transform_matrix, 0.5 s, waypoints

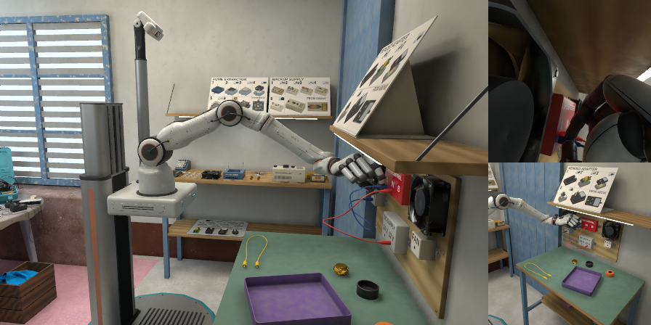R 898 -257 1044, 54 -65 -53, -4 -65 76, 0, tips 23 54 155, 26 79 158, 9 64 89, -14 62 79, -32 60 72. Base. Camera 604 -1299 1297, -13 98 -18, 99 13 1
matrix: 0.840 -0.039 0.542 0.898 0.390 -0.651 -0.651 -0.257 0.378 0.758 -0.531 1.044; gripper: 0.000; thumb: 0.023 0.054 0.155; index: 0.026 0.079 0.158; middle: 0.009 0.064 0.089; ring: -0.014 0.062 0.079; little: -0.032 0.060 0.072
base: 0.000 0.000 0.000

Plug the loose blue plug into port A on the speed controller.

matrix: 0.837 -0.034 0.546 0.899 0.397 -0.649 -0.649 -0.255 0.376 0.760 -0.530 1.045; thumb: 0.030 0.075 0.143; index: 0.031 0.057 0.143; little: -0.031 0.060 0.072
